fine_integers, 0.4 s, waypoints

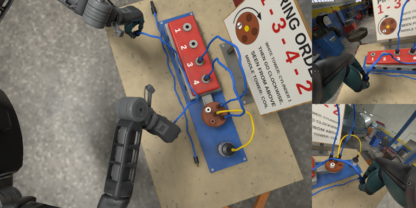R 608 -192 1067, 13 -5 -99, 60 -79 11, 4, tips 17 34 124, 16 60 125, 7 46 63, -10 43 55. L 606 188 1068, 5 -24 -97, -86 -50 8, 8, tips 15 -30 124, 16 -60 125, 7 -45 63, -10 -44 55. Base. Camera 541 -216 1956, 5 14 -99, 95 -32 0
60787,-19161,106660,28917,9754,1636,411,1670,3359,12375,1641,5987,12534,654,4554,6269,-1020,4313,5540,60645,18823,106836,25582,-14606,2382,773,1537,-3007,12379,1553,-6048,12479,687,-4512,6301,-983,-4363,5545,0,0,0

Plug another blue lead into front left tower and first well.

60150,-13051,107091,30901,6994,4508,0,1957,6003,11254,2050,3336,11325,653,4560,6251,-1018,4323,5524,60865,14978,107215,24460,-12071,4776,0,1816,-5611,11340,2046,-3591,11393,684,-4517,6298,-982,-4370,5548,0,1,-2
